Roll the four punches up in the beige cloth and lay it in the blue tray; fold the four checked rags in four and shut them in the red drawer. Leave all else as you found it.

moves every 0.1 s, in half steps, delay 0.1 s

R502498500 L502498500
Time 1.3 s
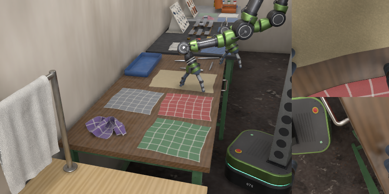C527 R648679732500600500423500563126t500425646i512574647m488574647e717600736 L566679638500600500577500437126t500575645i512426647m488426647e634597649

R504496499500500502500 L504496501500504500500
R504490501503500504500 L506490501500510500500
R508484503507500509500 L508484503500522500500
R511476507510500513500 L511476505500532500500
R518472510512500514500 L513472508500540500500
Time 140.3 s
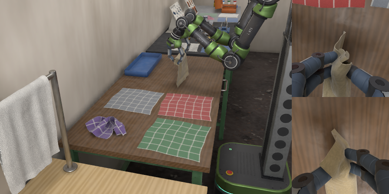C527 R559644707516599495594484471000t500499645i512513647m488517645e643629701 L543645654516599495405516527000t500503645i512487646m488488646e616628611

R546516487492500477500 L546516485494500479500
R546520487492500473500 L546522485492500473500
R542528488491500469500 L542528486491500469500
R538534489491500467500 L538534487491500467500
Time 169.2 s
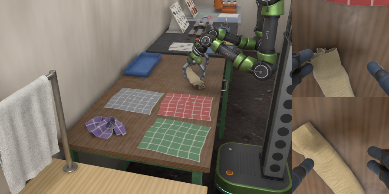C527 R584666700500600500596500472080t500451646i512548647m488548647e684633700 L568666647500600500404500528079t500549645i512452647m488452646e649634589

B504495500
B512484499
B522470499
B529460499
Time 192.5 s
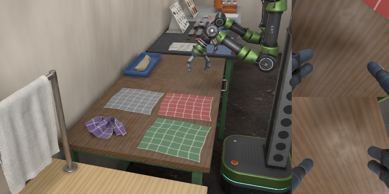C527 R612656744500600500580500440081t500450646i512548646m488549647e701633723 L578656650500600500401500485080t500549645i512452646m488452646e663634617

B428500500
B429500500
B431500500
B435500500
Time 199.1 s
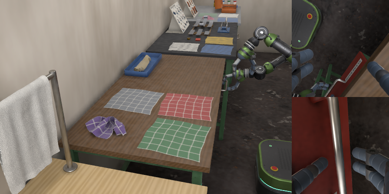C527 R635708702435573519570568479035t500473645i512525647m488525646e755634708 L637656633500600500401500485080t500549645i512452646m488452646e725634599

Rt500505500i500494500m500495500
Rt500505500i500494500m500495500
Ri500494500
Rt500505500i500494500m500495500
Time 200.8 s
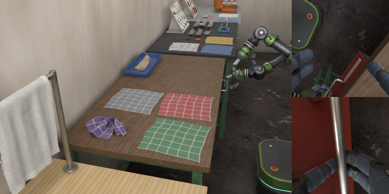C527 R635709702435573519570568479000t500495642i512503646m488504645e754634708 L637656633500600500401500485080t500549645i512452646m488452646e725634599

R512492497t500515492m500484492
R515492496
R523492493
R531492491i500481489
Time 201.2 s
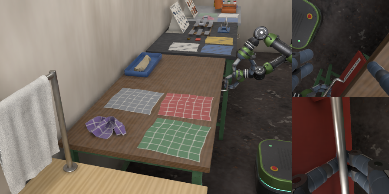C527 R635709702435573519570568479000t500496642i512503646m488504645e755634708 L637656633500600500401500485080t500549645i512452646m488452646e725634599

R536492489
R538492489
R540492488
R544492487
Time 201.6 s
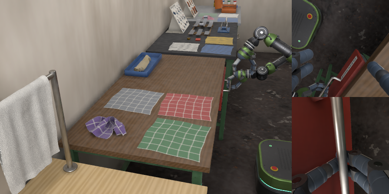C527 R640709700435573519570568479000t500496642i512502645m488503644e759634709 L637656633500600500401500485080t500549645i512452646m488452646e725634599

R546492487
R550492485
R554492484t500515492i500480488
R558492483
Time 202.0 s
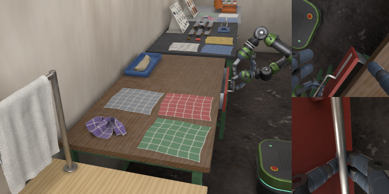C527 R646709699435573519570568479000t500496642i512502645m488503644e762633711 L637656633500600500401500485080t500549645i512452646m488452646e725634599

R561492482
R563492482
R565492481
R569492480
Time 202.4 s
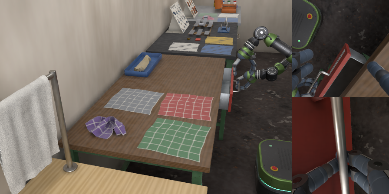C527 R654709696435573519570568479000t500497642i512502645m488503644e767633715 L637656633500600500401500485080t500549645i512452646m488452646e725634599

R573492479
R575492478
R579492477
R581492477
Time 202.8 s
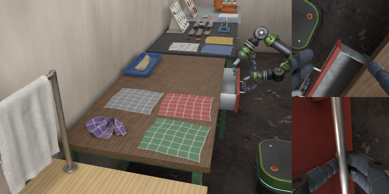C527 R664709693435573519570568479000t500497642i512502645m488503645e771631721 L637656633500600500401500485080t500549645i512452646m488452646e725634599

R586492475t500514493i500479487m500484491
R585492475500500500500
R575492478
R558492483
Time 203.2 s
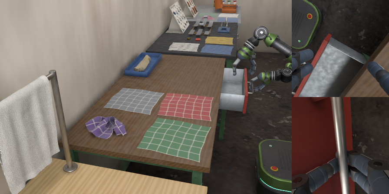C527 R676709690434573519570568479000t500497642i512502645m488503645e770630729 L637656633500600500401500485080t500549645i512452646m488452646e725634599

R536492489
Ri500478487m500483491
hold
hold
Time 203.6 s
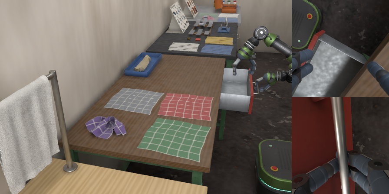C527 R683709688434573519570569479000t500497642i512502645m488503645e768629733 L637656633500600500401500485080t500549645i512452646m488452646e725634599

hold
R513492496
R521492494
R529492492i500477486
R531492491
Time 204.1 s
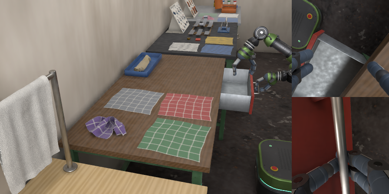C527 R684709688434573519570568479000t500497642i512502645m488503645e767629733 L637656633500600500401500485080t500549645i512452646m488452646e725634599

R533492491
R533492491
R533492491
R531492491
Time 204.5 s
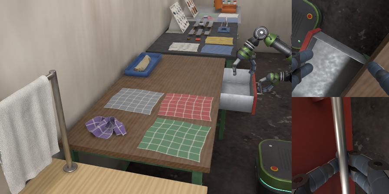C527 R688709686434573519570569479000t500497642i512502645m488503645e764629735 L637656633500600500401500485080t500549645i512452646m488452646e725634599

R525492493
hold
hold
hold
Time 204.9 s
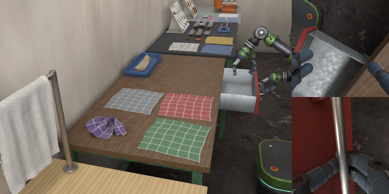C527 R691709685434573519570569479000t500497642i512502645m488503645e762629737 L637656633500600500401500485080t500549645i512452646m488452646e725634599

Rt500513494i500476485
hold
R506492498
R512492497
R519492494
R527492492
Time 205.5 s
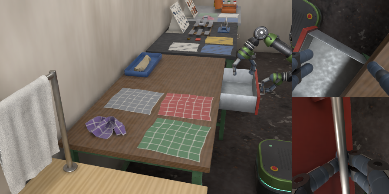C527 R692709685434573519570569479000t500497643i512502645m488503645e762629737 L637656633500600500401500485080t500549645i512452646m488452646e725634599

R531492491
R531492491
R531492491t500513493i500475484m500482490
R531492491
